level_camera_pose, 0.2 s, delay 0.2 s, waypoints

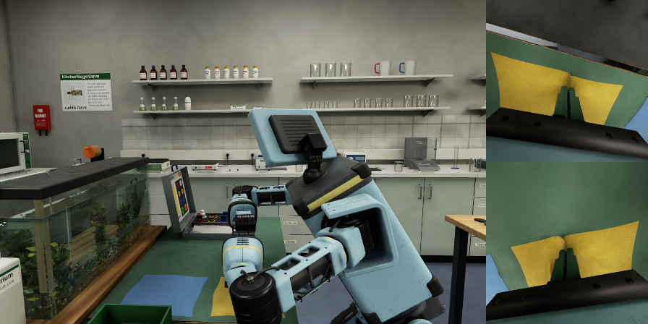R 4 566 1097, 0 100 -1, 100 0 -3, 2. L -5 566 919, -1 100 1, -100 -1 3, 2. Base. Camera 579, 0 12 99, 100 1 0
R501641524500600499600500497002 L499641480499600501400499503002 B500500500

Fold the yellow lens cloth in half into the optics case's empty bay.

R501636525500600499600500496005 L499636480499600501400499503005
